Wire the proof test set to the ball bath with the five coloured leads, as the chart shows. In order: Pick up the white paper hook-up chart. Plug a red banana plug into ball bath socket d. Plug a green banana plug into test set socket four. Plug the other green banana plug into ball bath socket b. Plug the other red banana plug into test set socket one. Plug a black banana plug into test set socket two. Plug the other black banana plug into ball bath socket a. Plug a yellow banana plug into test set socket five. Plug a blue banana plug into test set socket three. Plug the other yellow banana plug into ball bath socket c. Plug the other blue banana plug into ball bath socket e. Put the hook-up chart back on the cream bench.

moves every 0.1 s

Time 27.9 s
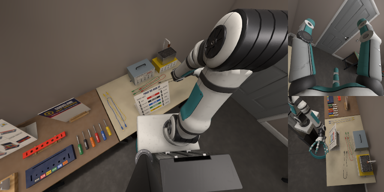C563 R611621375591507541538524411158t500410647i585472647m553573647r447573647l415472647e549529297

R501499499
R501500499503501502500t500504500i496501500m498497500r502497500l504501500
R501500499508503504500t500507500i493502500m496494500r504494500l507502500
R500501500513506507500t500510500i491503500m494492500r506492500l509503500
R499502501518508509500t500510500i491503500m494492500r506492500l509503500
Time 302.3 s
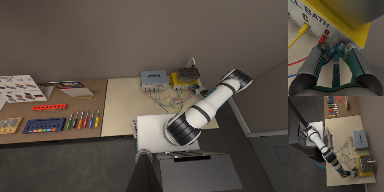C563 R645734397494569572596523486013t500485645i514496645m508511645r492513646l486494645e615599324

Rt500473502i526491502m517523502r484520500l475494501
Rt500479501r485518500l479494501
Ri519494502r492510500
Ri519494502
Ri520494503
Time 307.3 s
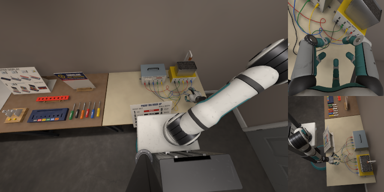C563 R605693359494569572596523486064t500460647i539487647m523532647r477532647l462488647e596549305

hold
R500501500499500500500
R499502502497500499500
R499503503496500498500
R499504504495500498500
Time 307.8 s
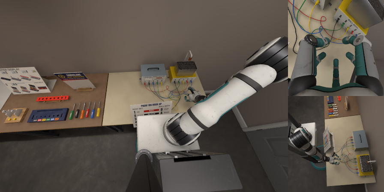C563 R605694360495572569597521486064t500460647i539487647m523532647r477532647l462488647e595549306

R499505505494501498500
R498506506493501497500
R497506507492500497500
R495506507490501497500
R494505507489501496500
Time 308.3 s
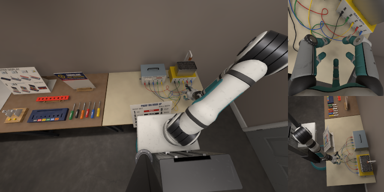C563 R604698364500583556597512481064t500460647i539487647m523532647r477532647l462488647e589548311

R492505508489501496500
R490504508489502496500
R487503507488502497500
R483501506487502497500
R480499505487502497500
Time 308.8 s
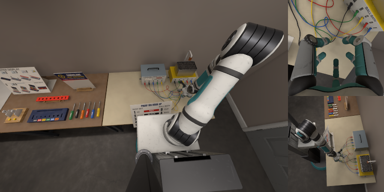C563 R597701367508593536597501477064t500460647i539487647m523532647r477532647l462488647e577546318

R476498504487502497500
R473496503487502498500
R468495501487502499500
R464494498486502499500
R461492495486501499500
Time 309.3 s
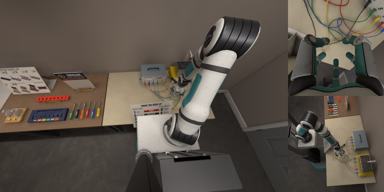C563 R580698367512599511596491474064t500460647i539487647m523532647r477532647l462488647e563543321

R459490493487501500500
R457489491487501501500
R455488489486501502500
R454486486486501502500
R454485484487501502500
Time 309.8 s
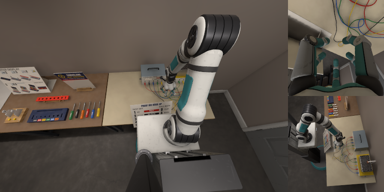C563 R555692360512598485596485475064t500460647i539487647m523532647r477532647l462488647e549541320

R455484483488500503500
R457484482488499503500
R459484481488499503500
R462484481489500503500
R466484481490500503500
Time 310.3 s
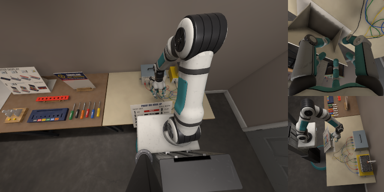C563 R532683350508593465597483480064t500460647i539487647m523532647r477532647l462488647e539539317

R470485482490499503500
R474486483491499503500
R478488486493499502500
R483490488494499502500
R488492490496500502500
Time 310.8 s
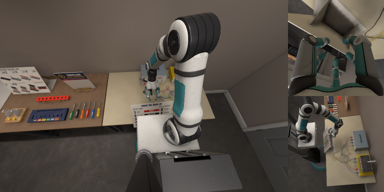C563 R519676341507588452597484484064t500460647i539487647m523532647r477532647l462488647e533539315

R492495493497500501500
R497497496
hold
R501499499
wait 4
R502499499
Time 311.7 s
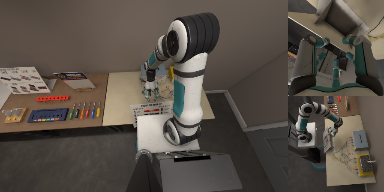C563 R517675340506587450598484485064t500460647i539487647m523532647r477532647l462488647e533538314

R503499499
hold
hold
R501503496t500501500i498501500r500499500
R501508492t500504500i495502500m498497500r502497500l504501500
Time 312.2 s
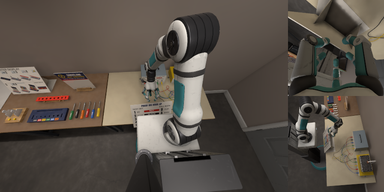C563 R517676339506587450598484485063t500460647i538488647m523532647r477532647l462488647e533538314

R501512488500500501500t500508500i492503500m496494500r504494500l507502500
R501515486t500510500i490503500m494491500r506492500l510503500
R501517485t500511500i489503499m493490500r507491500l511504500
R502517485t500511500i489503499m493490500r507490500l511504500
R502514487t500511500i489504500m493490500r507490500l511504500
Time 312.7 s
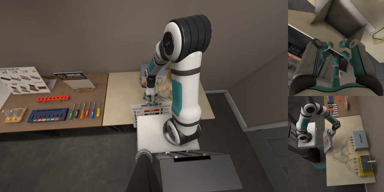C563 R517685332506586450598485485034t500476647i524492647m515520647r485520647l475492647e531541317

R502512488t500511500i489504500m493490500r507490500l512504500
R502509490t500511500i488504500m493490500r507490500l512504500
R502506493t500505498i493502497m495494497r505494497l507502497
R502503495t500511495i486504492m491488492r509488492l514505492
Rt500511494i486504491m490488491r510487490l515504491
